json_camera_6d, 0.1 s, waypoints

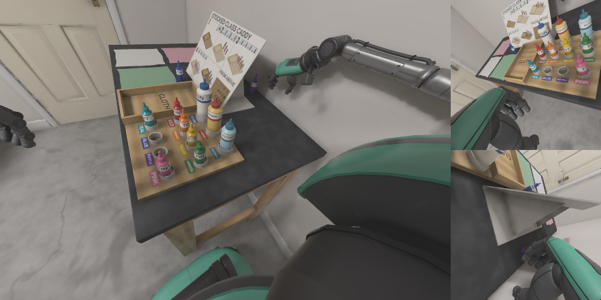R 220 -248 606, 13 31 94, -83 -49 28, 46, tips 15 16 124, 21 77 126, 4 77 125, -13 78 122, -27 80 109. L -348 5 234, -12 63 76, -19 74 -65, 42, tips 15 -18 125, 22 -75 126, 4 -75 125, -12 -75 122, -28 -78 109. Base. Head -35 40. Camera 395, 12 -64 -76
{"right": {"position": [0.220, -0.248, 0.606], "rotation": [-0.547, 0.814, -0.196, -0.827, -0.489, 0.279], "gripper": 0.046, "thumb": [0.015, 0.016, 0.124], "index": [0.021, 0.077, 0.126], "middle": [0.004, 0.077, 0.125], "ring": [-0.013, 0.078, 0.122], "little": [-0.027, 0.080, 0.109]}, "left": {"position": [-0.348, 0.005, 0.234], "rotation": [0.975, 0.222, -0.028, -0.187, 0.740, -0.646], "gripper": 0.042, "thumb": [0.015, -0.018, 0.125], "index": [0.022, -0.075, 0.126], "middle": [0.004, -0.075, 0.125], "ring": [-0.012, -0.075, 0.122], "little": [-0.028, -0.078, 0.109]}, "base": [0.000, 0.000, 0.000], "head": [-0.602, 0.699]}

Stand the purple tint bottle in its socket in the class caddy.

{"right": {"position": [0.205, -0.285, 0.634], "rotation": [-0.553, 0.811, -0.192, -0.822, -0.494, 0.284], "gripper": 0.046, "thumb": [0.015, 0.016, 0.124], "index": [0.021, 0.077, 0.126], "middle": [0.004, 0.077, 0.125], "ring": [-0.013, 0.077, 0.122], "little": [-0.027, 0.080, 0.109]}, "left": {"position": [-0.348, 0.006, 0.234], "rotation": [0.977, 0.213, -0.022, -0.176, 0.742, -0.647], "gripper": 0.042, "thumb": [0.015, -0.019, 0.125], "index": [0.022, -0.076, 0.126], "middle": [0.004, -0.075, 0.125], "ring": [-0.012, -0.075, 0.122], "little": [-0.028, -0.078, 0.109]}, "base": [0.000, 0.000, 0.000], "head": [-0.606, 0.699]}
